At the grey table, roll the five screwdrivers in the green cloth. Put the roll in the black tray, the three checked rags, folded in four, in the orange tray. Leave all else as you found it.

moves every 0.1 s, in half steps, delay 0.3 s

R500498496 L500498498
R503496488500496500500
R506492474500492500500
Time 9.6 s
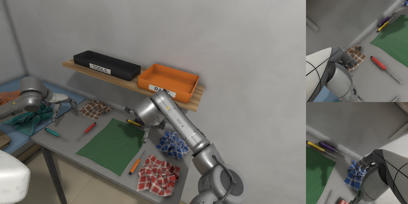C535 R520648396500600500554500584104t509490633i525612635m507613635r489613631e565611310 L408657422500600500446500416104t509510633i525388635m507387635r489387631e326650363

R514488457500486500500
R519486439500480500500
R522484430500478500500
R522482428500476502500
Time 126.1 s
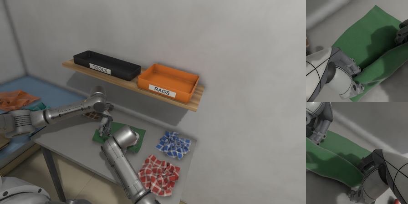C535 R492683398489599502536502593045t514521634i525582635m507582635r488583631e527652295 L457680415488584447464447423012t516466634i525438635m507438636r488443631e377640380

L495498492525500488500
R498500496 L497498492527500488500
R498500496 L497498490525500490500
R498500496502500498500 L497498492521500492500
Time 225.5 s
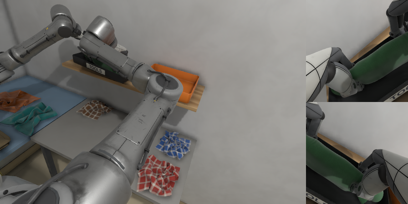C535 R469592443497600508550495586000t517538634i525558635m507553636r488555630e518567353 L436592462508600500443505418000t516462635i525447635m507450635r488448631e355593404

Rt501515495 Lt502481494
Rt501515495 Lt502481494
Rt501515495 Lt502481494
Rt501515495 Lt502481494
Rt501515495 Lt502481494
Rt501515495 Lt502481494
Rt501515495 Lt502481494
R500502496t500510496i499496498m499498498r500504501 L500500496t501486495i498505498m499499499r500496501
R500504496t498493500i500512501m500515501r500516502 L500502496t498504499i501483503m500482502r500482503
R502506496t496477501i500527501m500536502r500527502 L502502496t496522500i501468502m500464501r500465501
R502506498t495472501i500530501m500537500r500528500 L502502498t495528500i501466501m500463500
Rt496478500i500522499m499531498 L502502498t496525499i498478497r500484498
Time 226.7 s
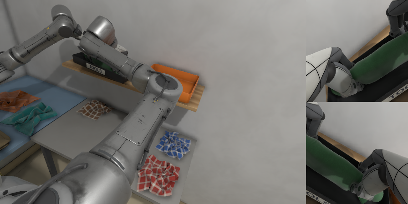C535 R469592442496600507550495586001t517539633i525558635m507553635r488557631e518568353 L436593462507600500443504418000t516462634i525447635m507449635r488446632e355593404

Ri500510499m498520497r500512499 Lt498511499i499487497m499489499r500490498
Rt499496500i500505500m499515499 Li499494499m500494500
R502502498i500502500m499516500 Lt499508500m500492500
Rt499492500m499517501 Lt498510500m500491500
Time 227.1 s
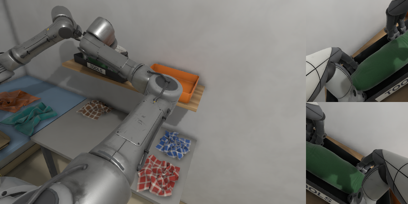C535 R469593442497600508550495586058t513514634i525589635m507586634r488587631e518568353 L437593462507600500443504418055t513484634i525413636m507414635r488414632e355593404

Rt498490500i500499500m499517501 Lt498512500m500490500
Rt498488499m499518500 Lt498513500m500489500
Rt498487499m499518500 Lt498514499m500488500r500499501
Rt498485499m499518500 Lt498515499
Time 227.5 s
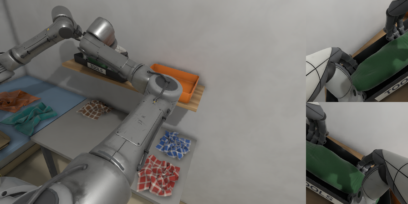C535 R469593442496600507550495587057t513517634i525592635m507588634r488592631e518568353 L436593462507600500443504418057t513483634i525408636m507413635r488408631e355593404

Rt497484498m499519500 Lt498516498m500487499
Rt497482498m499520500 Lt497517498m500485500r501499500
Rt497480498 Lt497518498
R502500496t497478498m499522500 L500498496t497521498m499482500
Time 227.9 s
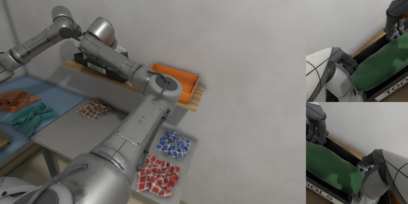C535 R469593442496600507550495587056t513517634i525592635m507588634r488592631e518568353 L437593462507600500443504418057t513484634i525408636m507413635r488408632e355593404

R502498496t496476498m498523500 L500494496t497523498m499482500
R502494496t496474497 L500492496t496524497m499481499r500499499
R502490496t497480499i500499500m499511500r500499500 L500488496t498510499m500496500r500503499
R502488496t498494500i499496500m500502500r500495500 L500486496t499499499i500505499m500501500r499506500
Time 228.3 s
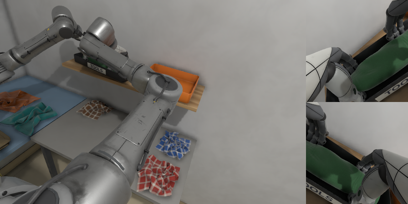C535 R469593442497600508550495587055t513519634i525592635m507588635r488592631e518568353 L437593462507600500443504418056t513483634i525408636m507414635r489408632e355593404

R502486496t499505499i499491500m500498499r500493500 L500486496t500488498i499510499m500504500
R503486494t500515498i499488499m500496499 L500486496t500480497i499513499m500507499r500504500
R502488496t500514498i500490499m500493499r500494500 L500488496t500487498m500509499r500505500
R500492496t498490500i501509500m500507500r500507500 L502488496t499499500i501504500m500508500r500508500
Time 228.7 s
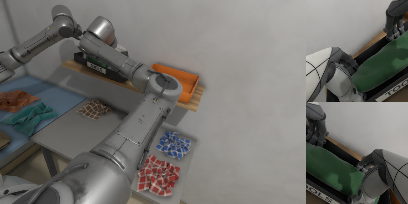C535 R469592443497600507550495586057t513515635i525589635m506586635r488589631e517567353 L437592462507600500443504418055t513484634i525411635m506415635r489413631e355592404

R500492498t497483501 L502490496t498511502i501499501r500510500
R500492496t498486501 L502490496t498509501i501499500m500503501r500510500
Rt499495500 Lt499505501m500502501r500507500
Li500501500
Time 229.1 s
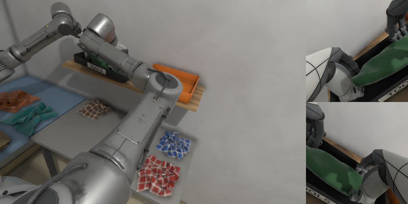C535 R469590442496600507550495586051t513519634i525585635m506587635r488588632e517566353 L436590462507600500442504418032t515471633i524421635m506425634r489420631e355591404

hold
Lt500499500
Li500501500m500501500r500501500
Lt500498500
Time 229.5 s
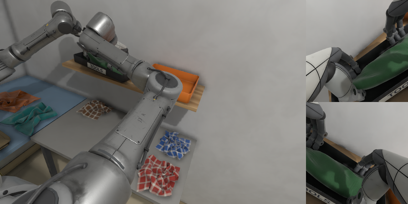C535 R469589442496600507550495586065t512510634i525592635m506592635r488592631e517566353 L436589462507600500442504418039t514479634i525420635m506427635r489429631e356590404

hold
Rt500499500i500501500m500501500r500501500 Lm500501500r500501500
R502496496 Lt500502500i500498500m500497500r500497500
R502494496 L500496498t499508500i500492500m500488501r500487501
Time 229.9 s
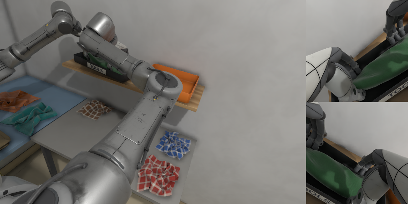C535 R469589442496600507550495586065t512510634i525592635m506592635r488592631e517566353 L436589462507600500442504418037t514478634i525421635m506428635r489430631e356590404

R502492498 L502492498t498512500i500487500m500481500r500483501
R502490498 L502488498t498511500i500489500m500483500r500486500
R500486496 L502484496r500488499
R500480496 L500480496
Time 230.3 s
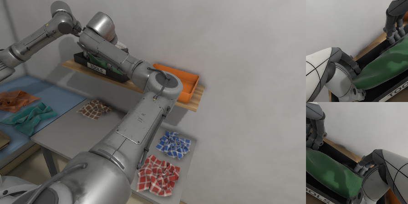C535 R469588442496600507550495586067t512509634i525592635m506593635r488593631e517565353 L436589462507600500442504418048t513482634i525416635m506421636r489422632e356590404

R500472496 L500472496
R500466496 L501468494
R501464494 L501464494
R501464492 L499464494
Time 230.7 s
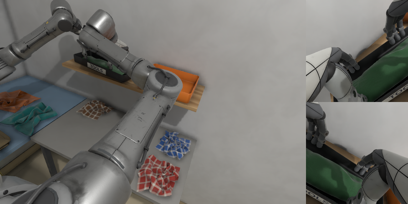C535 R469586443496600507550495586067t512509634i525592635m506593635r488593631e516563353 L437586462507600500442504418067t512491634i525408635m506407636r489407631e357588405

R496468480 L494468479
R489476463500498500500 L487474461500498500500
R481482438500496500500e519494492 L480480434500496500500
R475486420500496500500e529488485 L471486413500496500500e451502490
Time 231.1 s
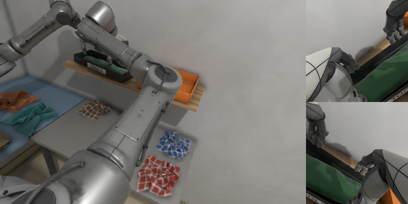C535 R469579442496600507550495586067t512509634i525592635m506593635r488593631e516560353 L436579461507600500442504418068t512491634i525408635m506407636r489407631e357584405

R470490407500494500500e536462475 L469490399498494500500e435486486
R470492405498494500500e537446471 L465492399498494500500e421468483
R470492405498494502500e531436469 L465492399498494500500e422458479
R470492407498494502500e525436468 L467492401498496500500e428454476
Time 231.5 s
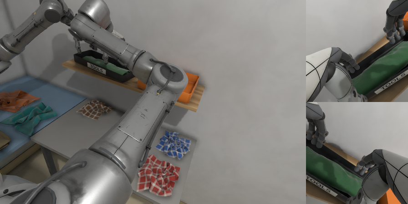C535 R464576429496600508548495588067t512509634i525592635m506593635r488593631e522556350 L431576448508600501445505417068t512491634i525408635m506407636r489407631e347583403

R477494422e517442471 L473494415498496502500e449466482
R483494440496496500500e510460481 L481494436e463472485
R491498465 L491496463e477480492
L497498484
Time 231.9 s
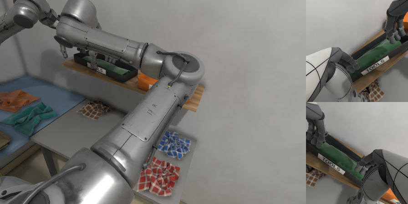C535 R458574411496600508544494590067t512509634i525592635m506593635r488593631e527543343 L424575428508600501448505415068t512491634i525408635m506407636r489407631e332575399

R500500496 L500500496498500500500
hold
R503498494i500498500m500499500r500499500 Lt500499500i500501500m500501500r500501500
R513508489t501504500i500495500m500496500r500495500 L507508491500502500500t501496500i500504500m500505500r500504500
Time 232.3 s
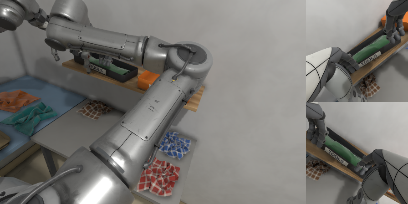C535 R456574405496600507543496590067t512509634i525592635m506593635r488593631e528541342 L422574422507600501449504414068t512491634i525408635m506407636r489407631e329572398

R528524480t501507500i500492500m500492500r500492500 L515524485500508500500t501493500i500508500m500508500r500508500
R549544472t502510500i500490500m500490500r500490500 L530548481500512502500t502490500i500510500m500510500r500510500
R565560466498500498500t502511500i500489500m500489500r500490500 L538566475502516504500t502489500i500511500m500511500r500511500
R576568460t502510500i500489500m500489500r500489500 L543578472502520504500t502491500i500505500m500506500r500505500
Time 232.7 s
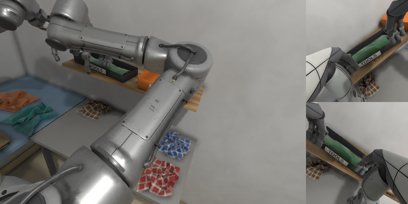C535 R457576404496600507543496590062t512511634i525589635m506590635r488590631e530542341 L422576421508600500448504415063t512489634i525410635m506410636r489409631e329574398

R574570458496500496500t501508500i500495500m500496500r500495500 L543578472502520502500t500497500i500505500m500505500r500505500
R572568456t500503500i500497500m500496500r500496500 L541576471502520502500t500497500
R570568458t500503500e559538445 L539576471502520502500t500496499i500504499m500503499
R572568458498502498500t500505499i499496500e559542441 L539576471502520502500t500500499i500501500m500501500
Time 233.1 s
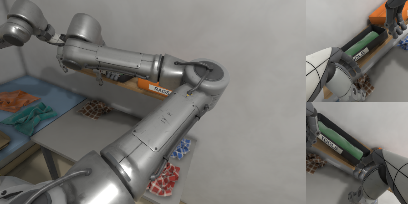C535 R470588397497600506543496590036t514524634i525576635m506576635r488577631e544551333 L430590417505600500438503422040t514477634i525421635m506421636r489420631e333583399

R574570458496502496500t500501500i499500500m501500500e555546441 L541578471502520502500t500500501
R574570460e552544436 L541578471502520502500t500501500m500499500
R572570460496500498500t500499500i500501500m500499500 L541578471502520502500i500499500
R564568459m500499500 L547574472502520502500
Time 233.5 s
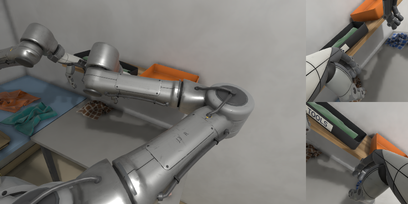C535 R485602389499600505543496590029t515529634i525573635m506574635r488575631e556560321 L438606411504600501427503431035t514475634i525424635m506424635r489422631e337594398

R552568458498502498500 L557570471502524502500
R538568459 L569564470500528500500
R523568462 L577560469500530500500
R515560465 L573552472500528498500
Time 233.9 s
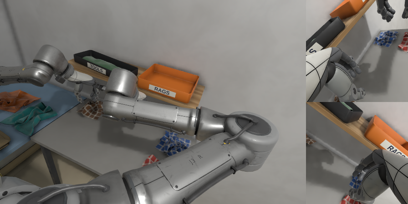C535 R499617381500600503543497590030t515528634i524574635m507574635r488574631e564568307 L447622406502600501418502443036t514475634i525423635m506423635r489423631e343605398

R511552471e509594467 L562544475500524498500
R508546473e495658461 L556540479500522498500
R511554467500502500500e480688448 L564544477500524498500
R517562461e474666433 L577552473500528500500
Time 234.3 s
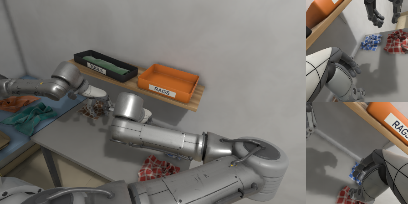C535 R504630374501600502544497590030t515528634i524574635m507574635r488574631e568581300 L462634400502600501408502461036t514475634i525423635m506423635r489423631e355612397

R518568459e480612430 L583556469500530500500
R518568459500502498500 L583558469500532498500
R515568461500504498500 L581558469500532498500
R515568461 L581558469500532498500
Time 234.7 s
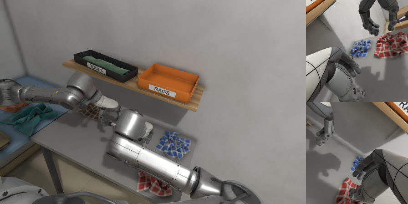C535 R507642367501600502544498590030t515528634i524574635m507574635r488574631e564612287 L477644395501600500402501478036t514475634i525423635m506423635r489423631e368616397

R513568461 L583558471500532498500
R516568459 L583558471500530498500
R513562465 L577552475500528498500
R509552471 L566546482500528498500
